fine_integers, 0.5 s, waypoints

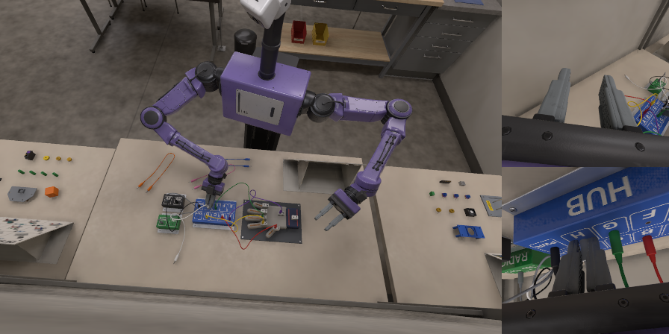R 491 -107 860, 69 -1 -72, 1 100 0, 10. L 515 351 1173, 81 -54 -24, -55 -83 0, 36. Base. Camera 808 137 1960, -46 -9 -88, -30 95 6
49095,-10691,85971,157,23798,-20,1022,51507,35149,117259,21348,-6463,16679,3613,0,0,0

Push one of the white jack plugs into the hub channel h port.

49104,-10677,85961,114,23803,-112,2522,51426,35129,117302,21349,-6471,16688,3613,-3,0,0
